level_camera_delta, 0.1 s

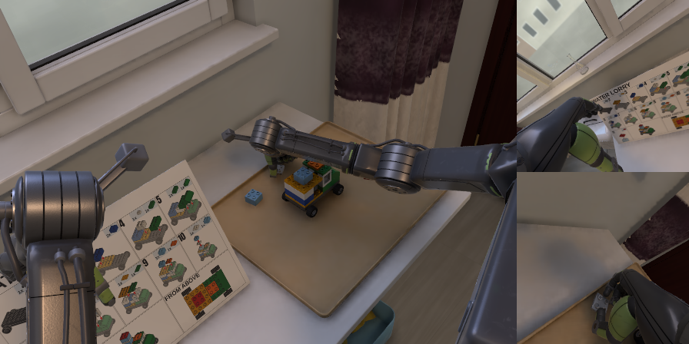R -26 826 906, 0 100 0, 28 0 96, 11, tips 17 28 106, 17 66 108, 6 43 74, -10 40 66, -21 39 60. L -278 469 338, 0 100 0, 84 0 -54, 96, tips 15 12 123, 21 -106 124, 4 -106 125, -13 -107 122, -28 -104 102. Base. Camera 835, -6 67 74, 100 9 0

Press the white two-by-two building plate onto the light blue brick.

R500505500500500500501t500500500i500500500m500500501r500500500l500501500 L500500500 B500500500
